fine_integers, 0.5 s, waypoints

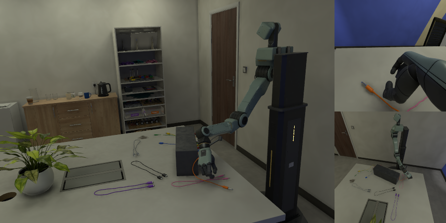R -186 662 834, -28 -22 -93, -63 78 1, 15, tips 22 32 128, 23 80 131, 8 53 89, -13 48 80. Base. Camera -1240 1452 1574, 87 -42 -26, -45 -89 -5
-18600,66232,83367,9329,-26299,1647,1482,2197,3240,12837,2307,8000,13070,826,5263,8912,-1345,4834,7969,0,0,0

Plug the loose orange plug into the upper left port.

-18558,66221,79603,9327,-26303,1641,1504,2198,3219,12839,2262,7975,13060,825,5192,8874,-1349,4800,7901,13,0,-4
